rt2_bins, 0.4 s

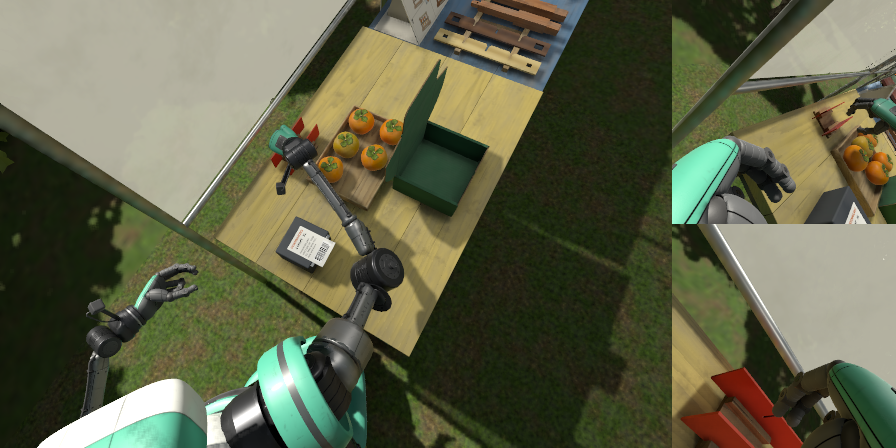R 641 -434 912, 26 -34 -90, 88 47 8, 40, tips 15 19 124, 24 74 125, 6 74 125, -10 40 66, -21 39 59. L 422 -39 965, -25 -94 -21, -91 15 38, 40, tips 15 -19 124, 24 -74 125, 6 -74 125, -10 -40 66, -21 -39 59. Base. Camera 54 -339 1809, 33 -9 -94, -51 -85 -10

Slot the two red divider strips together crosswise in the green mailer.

0 131 131 105 128 128 130 172 128 131 128 128 124 128 128 125 128 128 128 128 128 128 128 128 128 128 128 128 128 149 128 128 128 128 128 128 128 128 128 128 128 128 128 128 128 128 128 128
